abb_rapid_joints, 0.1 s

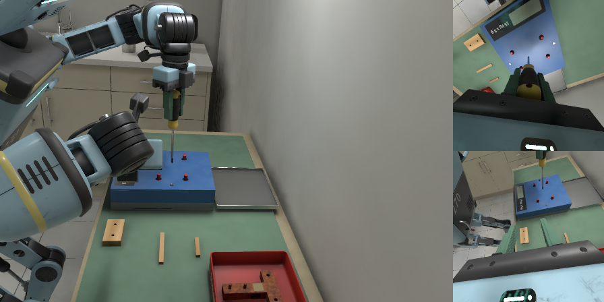R joints 100 81 -55 116 -41 72 -58, 414 -264 1040, 1 82 -57, 100 0 2, 48. L joints 142 10 -90 83 -70 96 34, 495 -3 1045, 0 -1 -100, 64 77 0, 33. Torso joints 359. Base. Camera 468 -926 1393, 17 88 -43, 99 -14 9
T_ROB_R: MoveAbsJ [99.8,81.1,-55.0,115.8,-41.1,71.8,-58.0], vmax, fine, tool0;
T_ROB_R: g_MoveTo 48.4;
T_ROB_L: MoveAbsJ [141.7,10.4,-90.0,83.1,-69.8,95.8,34.4], vmax, fine, tool0;
T_ROB_L: g_MoveTo 32.7;
Set_torso [358.9];
Set_base [0.0,0.0,0.0];

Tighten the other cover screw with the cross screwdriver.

T_ROB_R: MoveAbsJ [99.8,81.1,-55.0,115.9,-41.2,71.8,-57.9], vmax, fine, tool0;
T_ROB_L: MoveAbsJ [143.7,13.5,-92.3,85.7,-68.1,94.5,59.7], vmax, fine, tool0;
T_ROB_L: g_MoveTo 0.3;
Set_base [0.1,-0.1,0.0];
